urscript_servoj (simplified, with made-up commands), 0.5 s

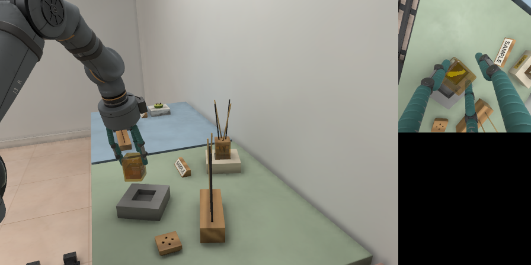R joints -16 -42 39 91 -12 38 74, 478 464 123, 17 25 -95, 38 88 30, 63. Torso joints 795. Camera 418 -362 505, 29 89 -36, 95 -32 -3
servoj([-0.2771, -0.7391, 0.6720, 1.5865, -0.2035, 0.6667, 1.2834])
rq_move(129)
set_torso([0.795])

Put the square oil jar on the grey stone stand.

servoj([-0.1164, -0.8499, 0.6030, 1.7437, -0.2344, 0.5972, 1.3369])
rq_move(148)
